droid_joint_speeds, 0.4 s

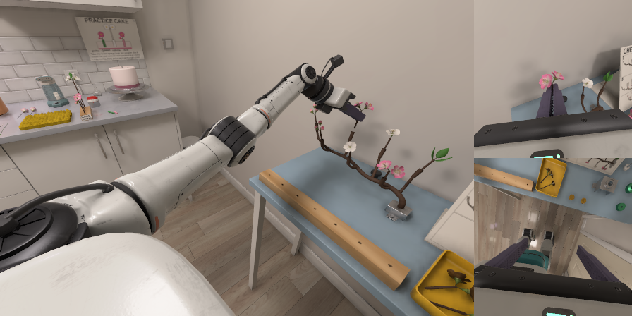R joints 154 37 -105 101 -36 105 -115, 299 -160 347, 0 0 -100, 0 -100 0, 128. L joints 83 20 -25 30 67 -60 -31, 824 260 224, 75 -45 -48, -44 -88 14, 3. Torso joints 306. Base. Camera 128 68 446, 55 64 -54, 76 -65 0

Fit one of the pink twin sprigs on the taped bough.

[0.00, 0.00, 0.00, 0.00, 0.00, 0.00, 0.00, 0.00, -0.10, 0.04, 0.01, 0.14, -0.01, 0.00, 0.05, 1.00, 0.000, 0.000, 0.000, 0.000]
